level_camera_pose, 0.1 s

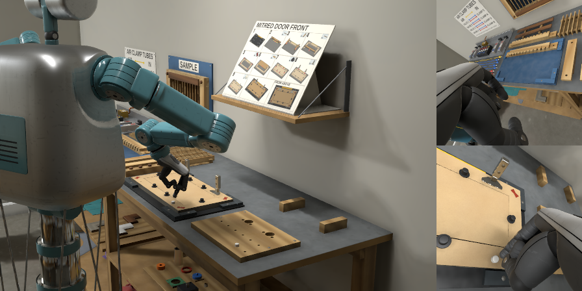R -148 613 1725, -17 99 0, 99 17 2, 0, tips 21 44 81, 16 53 126, 6 43 74. L -617 340 2057, 0 100 0, -17 0 -99, 21, tips 16 -22 106, 17 -72 108, 7 -44 74. Base. Camera 656, 0 25 97, 100 0 0
R463653681483599500599517502000t500500500i500500500m500500500 L346585764500600500483500401021t500500500i500500500m500500500 B500500500

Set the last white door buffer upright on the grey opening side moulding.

R463649681483599500599517502000i501497499
